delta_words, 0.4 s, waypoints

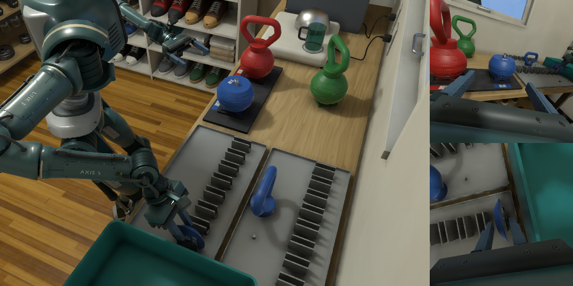R -77 794 460, 36 92 -16, -41 1 -91, 33. L -73 740 1141, 73 11 -67, -67 1 -74, 110. Base. Camera 1712, 0 72 69, 100 0 0

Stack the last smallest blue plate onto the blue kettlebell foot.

R down 2 near 1 tipaway 0 close 33 L right 0 B500500500
